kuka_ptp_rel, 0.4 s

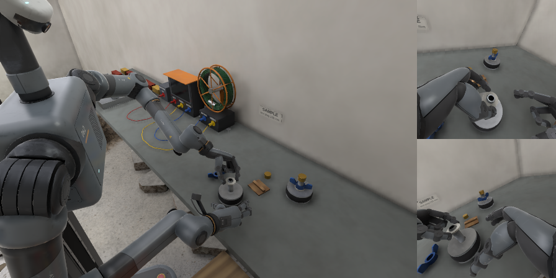R joints -18 18 -31 113 1 -25 74, 485 -59 911, 29 78 -55, 94 -35 0, 96, tips 17 -13 121, 29 106 123, 6 107 124, -13 40 66. L joints 44 62 -84 111 0 -24 136, 521 37 941, -2 -71 -71, -99 -11 13, 21, tips 17 -20 124, 26 -70 125, 6 -44 69, -13 -41 61. Torso joints 769. Base. Camera 286 -588 1595, 21 80 -57, 96 -29 -6

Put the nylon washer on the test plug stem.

L: PTP_REL {A1 -1.19, A2 -0.96, A3 0.51, A4 -1.37, A5 -0.91, A6 0.50, A7 -0.09}
L: GRIP(5.6)
